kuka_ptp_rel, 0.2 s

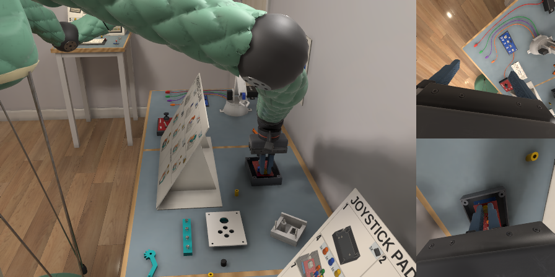R joints 59 65 -97 95 -110 56 -12, 651 -494 841, 0 0 -100, -76 65 0, 11. L joints 45 18 -24 82 33 -115 22, 906 236 1119, 2 1 -100, 0 -100 -1, 110. Torso joints 934. Base. Camera -167 -1056 1503, 62 62 -49, 71 -70 0

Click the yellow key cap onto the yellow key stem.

R: PTP_REL {A1 -0.01, A2 -0.01, A3 0.00, A4 0.10, A5 -0.06, A6 0.03, A7 0.11}
R: GRIP(26.2)
